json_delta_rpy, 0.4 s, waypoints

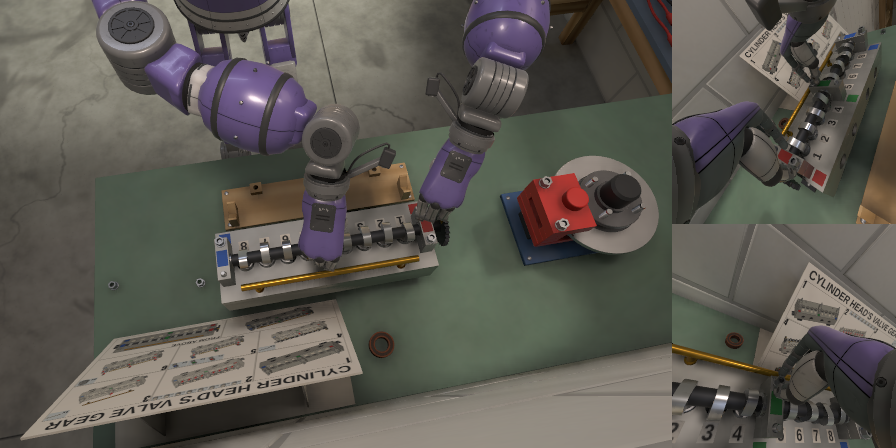R 625 100 158, 0 0 -100, 95 -32 0, 5, tips 14 33 124, 16 61 126, 7 45 63, -10 43 56. L 574 278 174, 1 0 -100, -81 58 -1, 15, tips 14 -26 124, 16 -68 126, 7 -44 74, -10 -40 66. Base. Camera 843 51 868, -35 9 -93, 19 98 3

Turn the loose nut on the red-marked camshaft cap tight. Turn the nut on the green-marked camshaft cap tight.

{"right": {"position": {"x": -0.3, "y": 0.8, "z": 6.0}, "rotation": {"roll": 0.1, "pitch": 0.0, "yaw": 0.1}, "grip": 0.09, "thumb": {"thumb_x": 1.3, "thumb_y": -3.5, "thumb_z": 0.4}, "index": {"index_x": -1.3, "index_y": 1.8, "index_z": -0.6}, "middle": {"middle_x": 0.0, "middle_y": -2.6, "middle_z": 7.7}, "ring": {"ring_x": 0.1, "ring_y": -2.5, "ring_z": 8.3}}, "left": {"position": {"x": -0.3, "y": 0.4, "z": 1.1}, "rotation": {"roll": 0.3, "pitch": 0.7, "yaw": 0.4}, "grip": 0.17, "thumb": {"thumb_x": 1.1, "thumb_y": -0.4, "thumb_z": -0.1}, "index": {"index_x": -0.6, "index_y": -0.5, "index_z": -0.2}, "middle": {"middle_x": 0.0, "middle_y": 0.0, "middle_z": 0.1}, "ring": {"ring_x": -0.1, "ring_y": 0.0, "ring_z": 0.5}}, "base": {"forward": -0.1, "left": 0.1, "turn_left": 0.0}}
